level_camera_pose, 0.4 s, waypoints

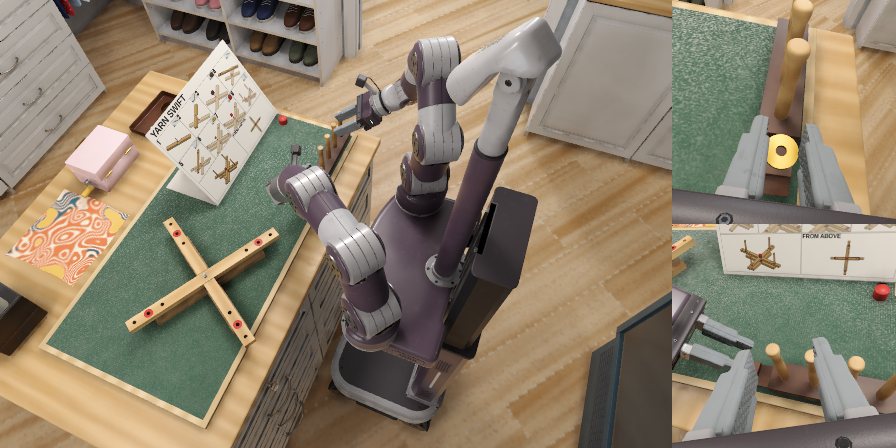R -23 998 927, -82 57 3, 4 1 100, 46. L -106 1115 853, 31 60 73, 92 0 -39, 27. Base. Camera 1214, -3 86 51, 100 3 0
R494750482418557503504501600046 L473779463531560573592500461027 B500500500

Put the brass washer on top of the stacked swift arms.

R491751485419558504505501600046 L449774435520560578597501475000
